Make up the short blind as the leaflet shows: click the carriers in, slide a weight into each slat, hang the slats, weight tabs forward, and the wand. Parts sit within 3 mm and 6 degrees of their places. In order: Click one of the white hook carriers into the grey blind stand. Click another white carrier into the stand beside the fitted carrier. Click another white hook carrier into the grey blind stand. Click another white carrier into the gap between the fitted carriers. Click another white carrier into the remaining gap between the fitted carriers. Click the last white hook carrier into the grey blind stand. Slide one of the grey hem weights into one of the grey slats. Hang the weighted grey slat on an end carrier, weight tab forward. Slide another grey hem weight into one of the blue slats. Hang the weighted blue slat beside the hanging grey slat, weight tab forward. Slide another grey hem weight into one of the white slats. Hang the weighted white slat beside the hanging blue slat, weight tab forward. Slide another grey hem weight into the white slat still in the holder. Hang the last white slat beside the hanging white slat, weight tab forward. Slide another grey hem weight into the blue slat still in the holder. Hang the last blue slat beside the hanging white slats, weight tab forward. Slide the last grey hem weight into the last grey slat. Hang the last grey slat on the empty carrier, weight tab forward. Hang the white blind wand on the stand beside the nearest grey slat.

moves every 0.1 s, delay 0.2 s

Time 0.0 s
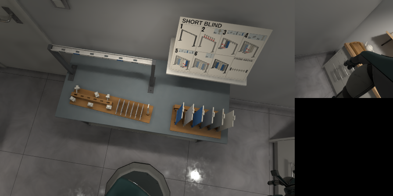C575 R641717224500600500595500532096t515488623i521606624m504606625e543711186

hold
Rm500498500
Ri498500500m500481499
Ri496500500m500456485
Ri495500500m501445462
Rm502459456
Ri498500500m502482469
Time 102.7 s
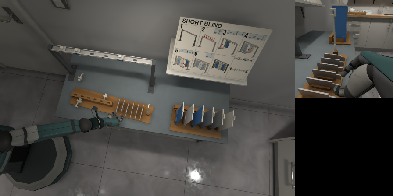C575 R460812304523578559591503460016t514525624i515569626m507544574e343737259

hold
hold
R500500500 B499500500
B493500501
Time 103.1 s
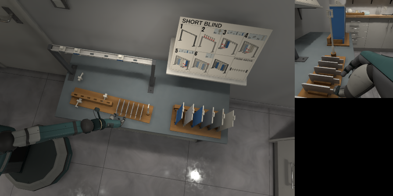C575 R462812303525577559591503458016t514525624i515569626m507544574e344738259

B483500503
B470500506
B458500508
B448500510
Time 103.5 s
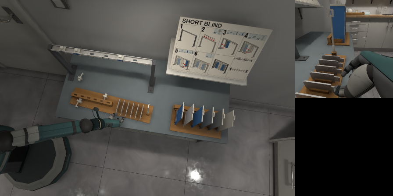C575 R457812305525577559591503459016t514525624i515569626m507544574e337738260

B441499511
B436499513
B435499512
B437499510
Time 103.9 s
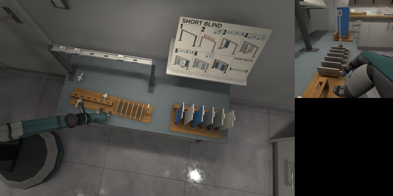C575 R433812315523577560592503462016t514525624i515569626m507544574e312738267

B441499510
B447500509
B456500507
B467500506
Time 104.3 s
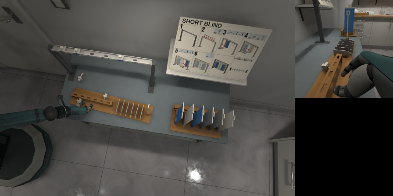C575 R404812324521577561594502465016t514525624i515569626m507544574e286738272

B478500505
hold
hold
hold
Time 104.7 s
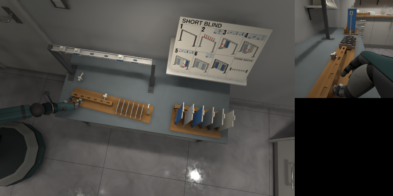C575 R390811328520577561594502466016t514525624i515569626m507544574e276738274

hold
hold
hold
hold
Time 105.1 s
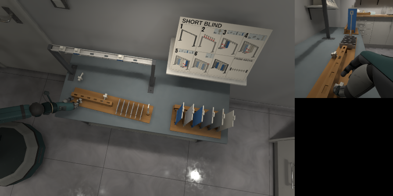C575 R390812328520577561594502466016t514525624i515569626m507544574e276738274

hold
R502508502
R505516504501500501500
R506520505501501501500
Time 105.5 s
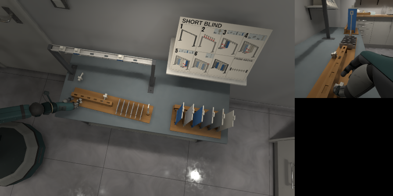C575 R390813329520577561594502466016t514525624i515569626m507544574e276739274

R505520504
R504516503
R503512503501500500500
R501510503
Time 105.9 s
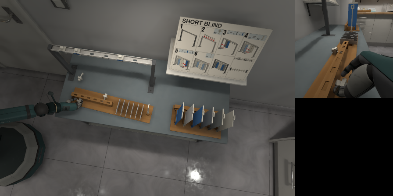C575 R392820330519576562594504466016t514525624i515569626m507544574e279745276

R501508503
R501506502
hold
hold
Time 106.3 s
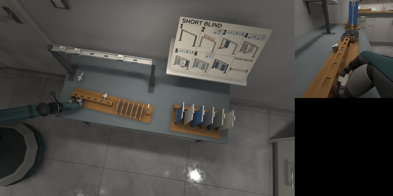C575 R393824332519576562594504466016t515525624i515569626m507544574e280749277

Rt500505500i500494500
hold
Ri501494500
Rt500504500i501494500
Rt500499500i500498499
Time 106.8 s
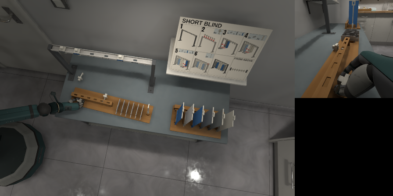C575 R393825332519576562594504466011t515528624i515565626m507544574e280749277

Rt501503499i501495498m500500499
R500498500m500500497
R500492500i501496499
R500486500i500497500m500500497
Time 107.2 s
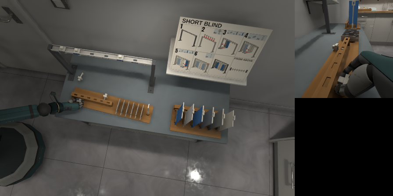C575 R393825332519576562594504466008t515529624i516561625m507544574e280749277

R500481500m500500497
R500477500
R500471500t500503499
R499467500i500497499
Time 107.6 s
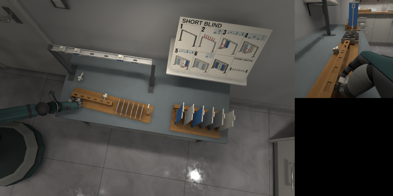C575 R393818332519576562594504466006t515530624i516559625m507544569e279745276

R499472500
R500481500t500503500
R501490500
hold
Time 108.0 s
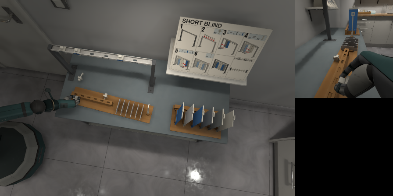C575 R393807332520576562594504466006t515531624i516558625m507544569e277741275

hold
hold
hold
B500500499
B500500491
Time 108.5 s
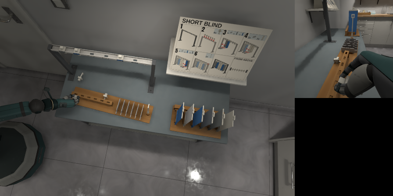C575 R393804332519576562594504466006t515531624i516558625m507544569e276740275

B500500480
B500500475
R500500499 B500500483
R499499501 B503500494
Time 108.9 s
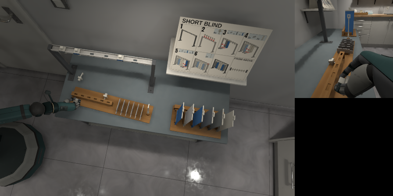C575 R397805322522576561592504461006t515531624i516558625m507544569e277740271

R499499501 B511500500
B522500501
R502502499500500501500 B533500500
B542500499
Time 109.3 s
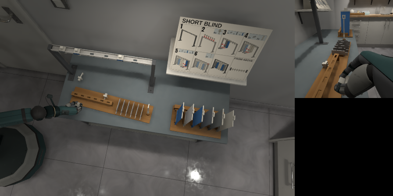C575 R402804320523576561592504460006t515531624i516558625m507544569e282740270

B550500499
B557500499
B562500499
B566500499
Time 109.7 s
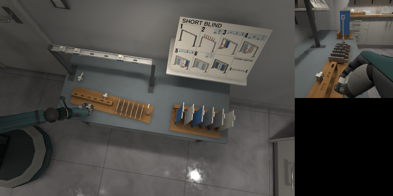C575 R422804317523576561592505460006t515531624i516558625m507544569e303740267

B568500500
B568500500
B567500500
B564500499
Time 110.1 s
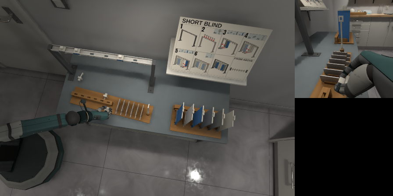C575 R448805313523576561592505460006t515531624i516558625m507544569e324740264

B560500499
B553500500
B546500500
B538500500
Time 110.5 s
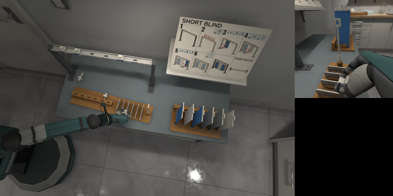C575 R475805309523576561592505460006t515531624i516558625m507544569e352740260

B529500500
B519500500
hold
B501500498
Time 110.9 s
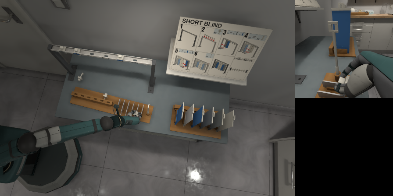C575 R490805307522576561592505460006t515531624i516558625m507544569e368740257

B499500496
hold
hold
hold
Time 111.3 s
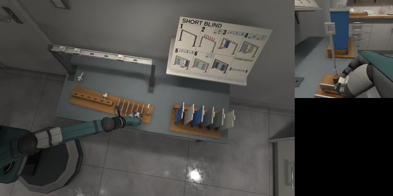C575 R491804305523576561591505459006t515531624i516558625m507544569e371740257

hold
hold
R494493508501499500500
R488485517501498500500
R480474527501497501500
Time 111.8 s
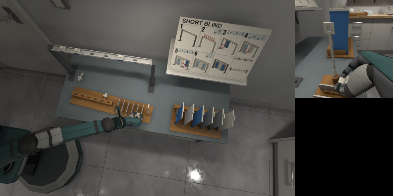C575 R491805305523576561591505459006t515531624i516558625m507544569e371740256

R475469533502496501500
R470463538503496501500
R466461540503495502500
R463460541502495502500
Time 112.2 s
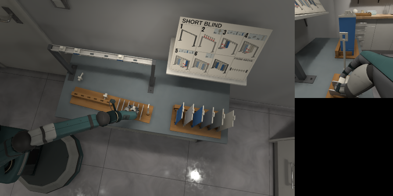C575 R483795316520575563593506463006t515531624i516558625m507544569e365733259

R463460540503495502500
R462459539503495502500
R460459538503495502500
R459459537503495502500
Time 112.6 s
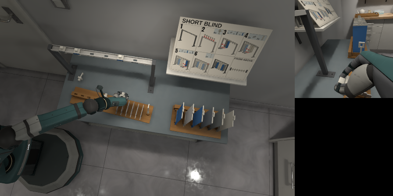C575 R468778332514573567595510470006t515531624i516558625m507544569e355723263

R459460535502495502500
R459460534502494502500
R458459533503495502500
R457458532504495501500
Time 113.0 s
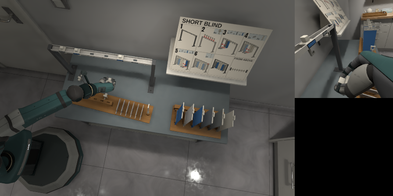C575 R450760347507570571596513477006t515531624i516558625m507544569e345715264

R459457532505496500500
R463457534508497499500
R468460535512498498500
R481466535517500495500
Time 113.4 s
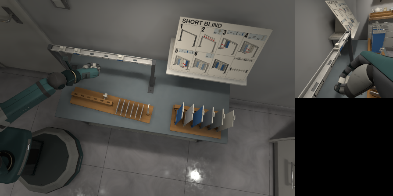C575 R432742360501566575598516485006t515531624i516558625m507544569e336710265

R494473533520501493500
R507485527519502493500
R514494519517503494500
R515500512514502495500t501505499i501496499m500500499
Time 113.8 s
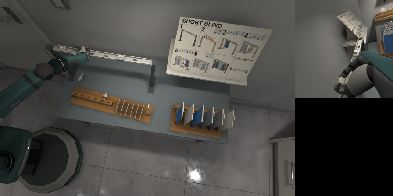C575 R424727375504547588599513489006t515531624i516558625m507544569e331708267

R512501507509502496500
R507500502505501498500m500500498
Rt500503499i500497499m500500499
R500500499
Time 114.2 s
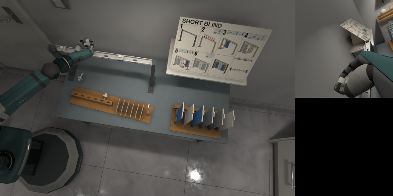C575 R429725382509529595599508488005t515531624i516559625m507544568e334711270

Rm500500501
hold
hold
R501500499
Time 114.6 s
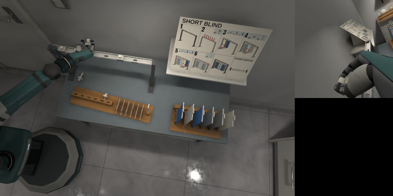C575 R430725382509527596599508488006t515531624i516559625m507544568e335712270

hold
R501500500
hold
hold
hold
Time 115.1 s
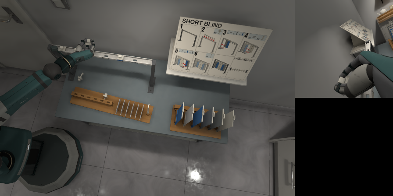C575 R430725382510527596599508488006t515531624i516559625m507544568e335712271

R500508500498500500500
R500516500495499501500
R500519498494499501500
R500515495495499500500
R499504490497500500500
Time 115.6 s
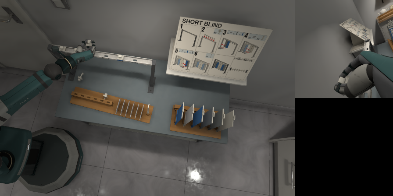C575 R430728382509530595599508488006t515531624i516559625m507544568e335712271

R497494485499501500500
R496493482499501500500
R496495482499501500500
R497498483499501500500t499504499i501495499
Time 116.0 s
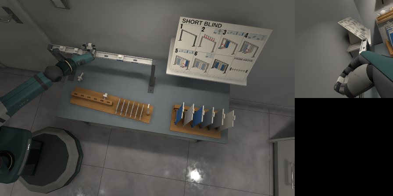C575 R430731378509535593599507488005t516531624i516559625m507544568e334710269

R498499486500501500500t499505499m500500499
R500495497501501500500i500494498m500500498
R502489508503500500500t500506499i500494498
R502487511506500498500t500505499i500495498m500500498
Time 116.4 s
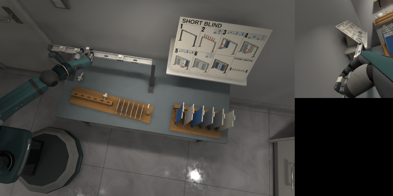C575 R429728371511535593599506486005t515531624i517558625m507544567e331707264

R501490507507500497500t501504499i501497499m499500500
R501494503505500498500
Rm500500502
Ri500496499
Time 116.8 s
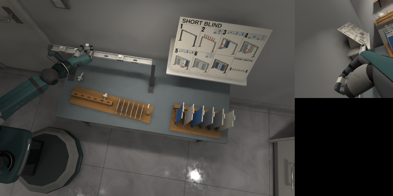C575 R430724375512527596599505486005t515531624i516558625m506544566e332708266

hold
R500501500
R500505500499500501500
R500509499498500502500
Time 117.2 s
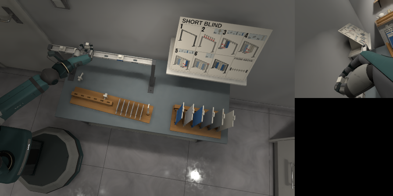C575 R430723375512526596599505486005t515531624i516559625m507544568e332708266

R500510499498500501500
R500510499
R500510500
R500509500
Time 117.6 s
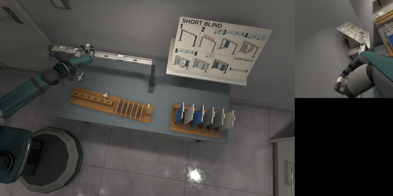C575 R430727375512528595599506486005t515531624i516559625m507544568e332708266

R499507500
R499505500
R500503500
R500503500
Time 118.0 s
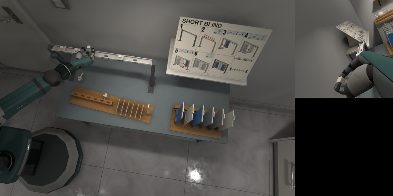C575 R430730375512528595599506486005t515531624i516559625m507544568e332708266

hold
R500501499
hold
hold
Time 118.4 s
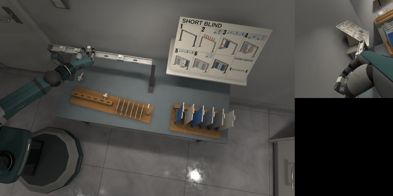C575 R429731375512528595599506486005t515531624i516559625m507544568e332708266

R500497500t500505499i501494498
R500494500m500500499
Rm500500498
Rt500503499i500497499m500500499
